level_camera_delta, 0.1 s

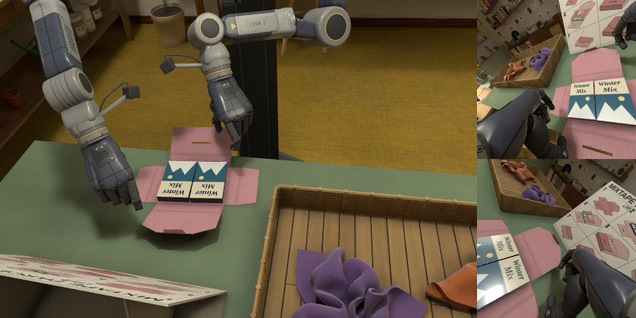R -264 602 528, 7 100 5, 47 1 -88, 35, tips 15 12 111, 16 82 113, 6 43 74, -10 40 66, -22 40 59. L -78 597 674, -8 100 -4, -48 0 88, 36, tips 15 -12 111, 15 -82 113, 6 -44 74, -10 -40 66, -21 -39 60. Base. Camera 661, -6 70 71, 100 8 0

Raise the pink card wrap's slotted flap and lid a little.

R495503519489472493499t500500501i500500500m500501499r500500500l500500500 L517505480510474506499t500499500m500500500r500500500l500500500 B500500500
